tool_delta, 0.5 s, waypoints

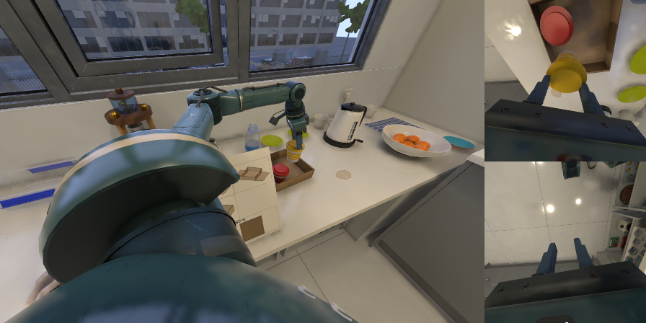R 416 356 -109, 1 100 0, -50 0 87, 34. L 228 369 564, 27 96 0, -2 0 100, 57. Base. Head 60 40. Camera 562, 0 64 77, 100 0 0

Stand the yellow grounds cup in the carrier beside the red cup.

R500500500 L484502557500500500494 B500500500
